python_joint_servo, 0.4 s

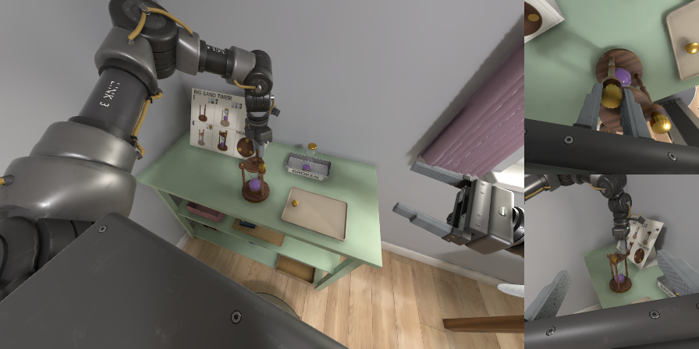R joints 32 45 -7 137 -54 10 -99, 427 -134 1184, 25 97 -7, 97 -24 8, 110. L joints 114 27 -127 92 -65 21 -61, 573 270 1004, 0 0 -100, -55 -84 0, 24. Torso joints 758. Camera 120 34 1451, 59 29 -75, 44 -90 0
right.servo_j([0.567, 0.788, -0.114, 2.398, -0.937, 0.178, -1.727])
right.gripper.move(0.110)
left.servo_j([1.992, 0.475, -2.212, 1.598, -1.127, 0.362, -1.069])
left.gripper.move(0.024)
torso.move(0.758)

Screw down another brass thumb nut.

right.servo_j([0.567, 0.789, -0.113, 2.398, -0.936, 0.179, -1.727])
left.servo_j([1.996, 0.474, -2.219, 1.602, -1.118, 0.361, -1.998])
left.gripper.move(0.021)
